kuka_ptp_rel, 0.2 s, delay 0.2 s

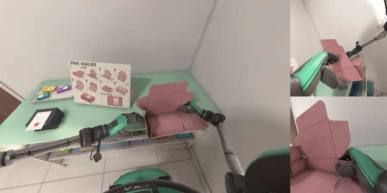R joints 4 18 23 73 104 -73 -50, 462 -290 48, 20 86 -47, 88 6 47, 1, tips 17 47 121, 22 64 127, 4 64 125, -12 65 121, -28 67 109. L joints 55 59 -98 114 35 22 24, 349 -5 102, 12 -73 -67, -35 61 -72, 81, tips 15 1 125, 21 -96 125, 4 -94 126, -12 -95 122, -27 -92 108. Torso joints 279. Base. Head -8 42. Camera 120 -11 574, 67 -10 -73, -14 -99 1

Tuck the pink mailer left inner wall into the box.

R: PTP_REL {A1 -0.04, A2 -0.01, A3 -0.01, A4 0.09, A5 -0.01, A6 0.04, A7 0.03}
R: GRIP(10.2)
R: SET_thumb({thumb_x -3.5, thumb_y -11.1, thumb_z 4.0})
L: PTP_REL {A1 -9.09, A2 -1.65, A3 8.04, A4 1.64, A5 4.84, A6 -4.00, A7 -8.52}
L: GRIP(81.2)
L: SET_index({index_x 0.8, index_y 1.3, index_z 0.2})
